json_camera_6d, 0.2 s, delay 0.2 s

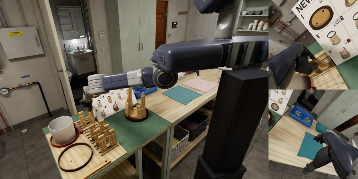R 452 -136 1156, 4 89 45, -49 -37 79, 96, tips 15 -12 123, 21 106 124, 4 106 125, -13 107 122, -28 104 102. L -343 150 1133, 4 89 45, 64 33 -70, 0, tips 15 -35 124, 17 -57 126, 7 -43 66, -10 -41 58, -21 -40 53. Base. Camera 1645, -4 -89 -45
{"right": {"position": [0.452, -0.136, 1.156], "rotation": [-0.870, 0.253, -0.423, -0.491, -0.372, 0.788], "gripper": 0.096, "thumb": [0.015, -0.012, 0.123], "index": [0.021, 0.106, 0.124], "middle": [0.004, 0.106, 0.125], "ring": [-0.013, 0.107, 0.122], "little": [-0.028, 0.104, 0.102]}, "left": {"position": [-0.343, 0.150, 1.133], "rotation": [0.770, -0.314, 0.556, 0.637, 0.329, -0.697], "gripper": 0.000, "thumb": [0.015, -0.035, 0.124], "index": [0.017, -0.057, 0.126], "middle": [0.007, -0.043, 0.066], "ring": [-0.010, -0.041, 0.058], "little": [-0.021, -0.040, 0.053]}, "base": [0.000, 0.000, 0.000]}

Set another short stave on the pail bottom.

{"right": {"position": [0.452, -0.136, 1.156], "rotation": [-0.870, 0.253, -0.422, -0.491, -0.373, 0.788], "gripper": 0.096, "thumb": [0.015, -0.012, 0.123], "index": [0.021, 0.106, 0.124], "middle": [0.004, 0.106, 0.125], "ring": [-0.013, 0.107, 0.122], "little": [-0.028, 0.104, 0.102]}, "left": {"position": [-0.342, 0.139, 1.128], "rotation": [0.775, -0.312, 0.549, 0.631, 0.331, -0.702], "gripper": 0.000, "thumb": [0.016, -0.043, 0.122], "index": [0.018, -0.049, 0.123], "middle": [0.007, -0.044, 0.063], "ring": [-0.011, -0.042, 0.056], "little": [-0.021, -0.041, 0.051]}, "base": [0.000, 0.000, 0.000]}
